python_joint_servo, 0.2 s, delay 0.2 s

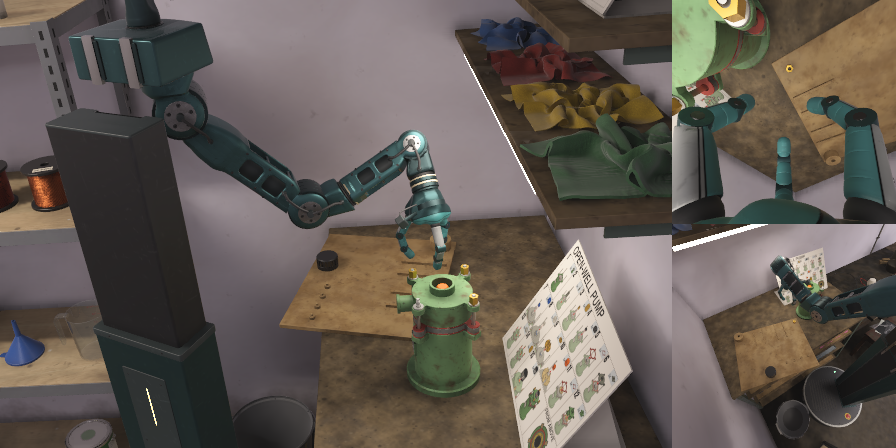R joints 50 36 82 -42 -108 -113, 339 -413 217, 0 0 -100, 70 72 0, 67, tips 0 -47 152, 34 20 152, -34 19 152. Torso joints 814. Base. Camera -928 -946 1041, 75 46 -47, 48 -87 -8
arm.servo_j([0.867, 0.629, 1.438, -0.740, -1.889, -1.971])
arm.gripper.move(0.067)
arm.move_thumb(0.000, -0.047, 0.152)
arm.move_index(0.034, 0.020, 0.152)
arm.move_middle(-0.034, 0.019, 0.152)
torso.move(0.814)
base.move(0.000, 0.000, 0.000)

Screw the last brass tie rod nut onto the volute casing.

arm.servo_j([0.866, 0.500, 1.313, -0.709, -1.734, -1.756])
arm.gripper.move(0.032)
arm.move_thumb(0.000, -0.027, 0.153)
arm.move_index(0.019, 0.011, 0.152)
arm.move_middle(-0.018, 0.011, 0.152)
